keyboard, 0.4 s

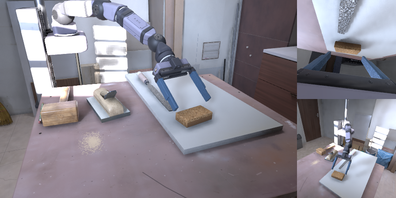R 141 324 662, 40 58 -71, 87 0 49, 128. Camera 402, 0 43 90, 100 1 0

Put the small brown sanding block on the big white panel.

> a13 r59 w21
